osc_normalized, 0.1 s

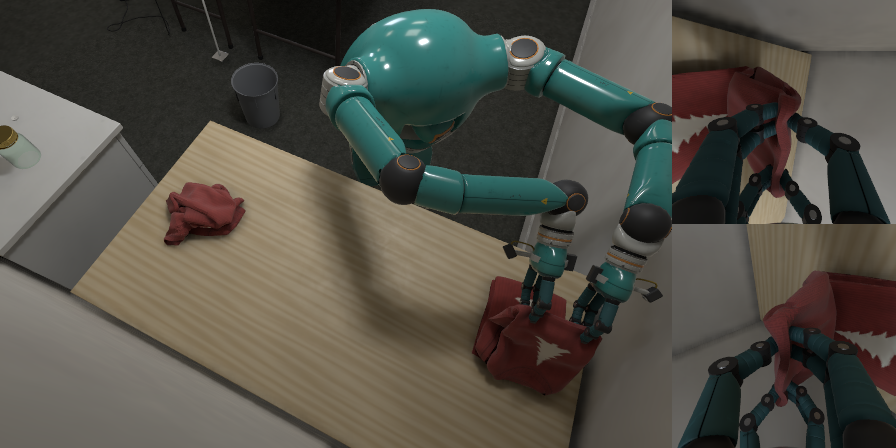R 683 11 181, 70 -30 -65, -54 38 -75, 4, tips 0 -11 144, 12 10 146, -12 10 146. L 745 88 186, 61 -45 -65, 52 -39 76, 4, tips 0 10 144, 12 -11 145, -12 -11 145. Base. Camera 763 -426 950, -43 12 -90, 24 97 1

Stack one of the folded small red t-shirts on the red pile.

[-0.028, 0.023, -0.036, 0.007, 0.004, 0.000, 1.00, 0.000, 0.000, 0.000, 0.000, 0.000, 0.000, 0.000, 0.000, 0.000, -0.029, 0.022, -0.036, 0.004, 0.004, 0.000, 1.00, 0.000, 0.000, 0.000, 0.000, 0.000, 0.000, 0.000, 0.000, 0.000, 0.000, 0.000, 0.000]
